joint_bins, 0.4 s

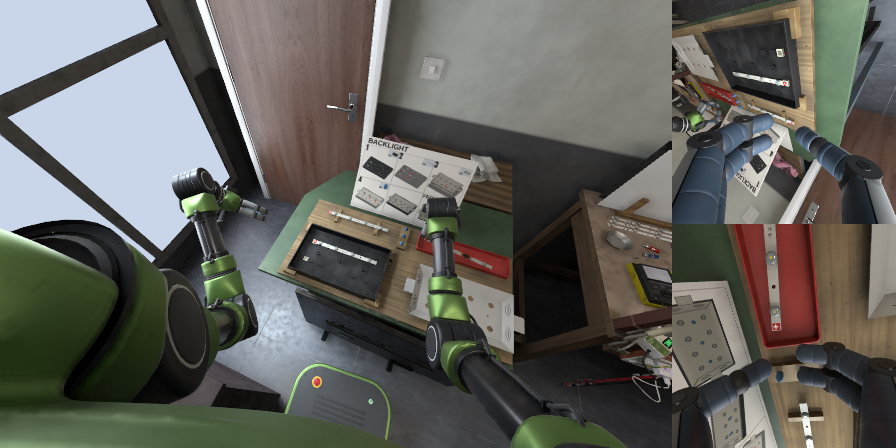R joints -10 24 77 -17 -59 -158, 695 -149 943, 9 -3 -100, -98 17 -9, 21, tips 0 -19 130, 12 19 131, -12 19 131. L joints 38 14 109 16 -101 -127, 511 405 1052, 29 -63 -72, 33 77 -55, 22, tips 0 20 146, 12 -19 146, -12 -19 146. Torso joints 715. Base. Camera 104 23 1710, 55 17 -82, 29 -96 0

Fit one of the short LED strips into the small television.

98 148 111 111 118 153 43 128 128 128 128 128 128 128 128 128 128 128 128 128 128 128 44 128 128 128 128 128 128 128 128 128 128 128 128 128
